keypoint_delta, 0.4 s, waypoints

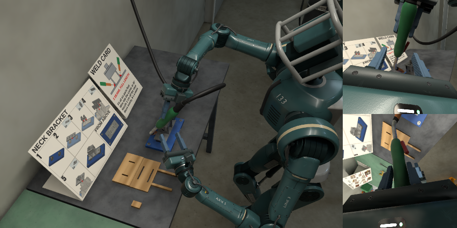R -31 854 808, -34 88 -33, 88 42 22, 34. L -26 907 747, -35 -22 91, 84 36 41, 62. Base. Camera 1117, -2 72 69, 100 2 0

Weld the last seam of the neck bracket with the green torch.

R502508506508506508493497503 L510525550468464489477479464 B500500500
